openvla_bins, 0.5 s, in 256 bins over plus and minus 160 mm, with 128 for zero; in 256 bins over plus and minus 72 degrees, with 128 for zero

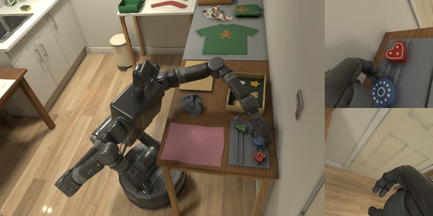R -86 332 1154, 13 69 72, 86 27 -42, 25, tips 15 26 125, 24 67 126, 6 67 125, -10 40 66, -21 39 59. L 509 171 1415, 14 68 72, -58 -53 62, 63, tips 15 -7 125, 24 -86 126, 6 -85 125, -10 -41 66, -22 -39 60. Base. Camera 1232, -14 -68 -72

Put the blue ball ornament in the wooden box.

128 128 128 128 128 128 68 128 128 128 128 128 128 128 128 128 128 128 128 128 128 128 128 128 128 128 128 128 141 128 127 128 128 135 128 128 130 127 128 128 128 128 128 128 128 128 128
